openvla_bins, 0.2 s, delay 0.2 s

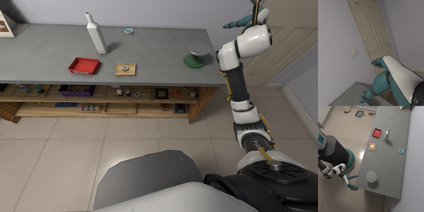R 332 -353 462, -17 -60 78, 90 -41 -12, 96, tips 15 -12 123, 21 106 124, 4 106 125, -13 107 122, -28 104 102. Base. Camera 513, 4 -50 -86

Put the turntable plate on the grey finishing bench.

131 126 134 127 128 128 255 128 128 128 128 128 128 128 128 128 128 128 128 128 128 128 129 127 128
